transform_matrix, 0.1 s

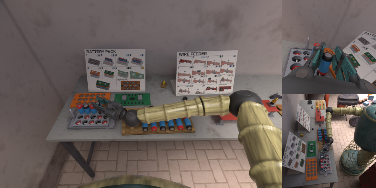R 578 364 115, 29 95 -6, 95 -29 12, 31. Base. Camera 131 17 666, 71 16 -69, 21 -98 0
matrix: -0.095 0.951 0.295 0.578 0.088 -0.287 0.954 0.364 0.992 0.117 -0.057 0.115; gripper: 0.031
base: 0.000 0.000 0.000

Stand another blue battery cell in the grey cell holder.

matrix: -0.087 0.952 0.294 0.579 0.090 -0.287 0.954 0.363 0.992 0.109 -0.061 0.111; gripper: 0.020
